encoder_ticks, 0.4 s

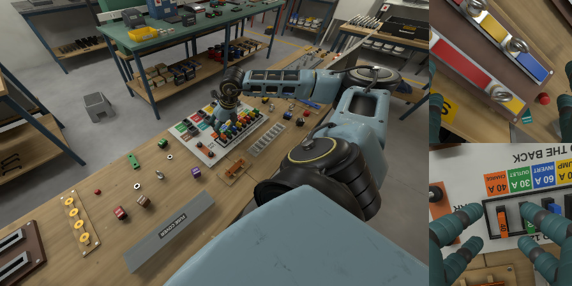R joints 42 91 -51 117 -101 73 -52, 419 -405 975, 19 -3 -98, -16 -99 0, 32, tips 19 -23 131, 19 26 132, -19 25 132, -19 -25 132. L joints 132 99 -116 125 -86 106 -19, 336 398 1083, 0 0 -100, 68 -73 0, 112, tips 19 66 131, 19 -66 131, -19 -66 131, -19 66 131. Torso joints 753. Base. Head -45 51. Camera 106 -54 1447, 45 -44 -78, -70 -71 0
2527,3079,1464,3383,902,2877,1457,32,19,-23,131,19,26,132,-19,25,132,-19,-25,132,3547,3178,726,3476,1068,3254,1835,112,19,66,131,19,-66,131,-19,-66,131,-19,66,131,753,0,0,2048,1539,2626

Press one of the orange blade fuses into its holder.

2511,3097,1451,3379,905,2802,1339,8,19,-11,131,19,12,131,-19,12,131,-19,-12,131,3547,3178,726,3475,1068,3254,1835,112,19,66,131,19,-66,131,-19,-66,131,-19,66,131,753,0,0,2048,1539,2626
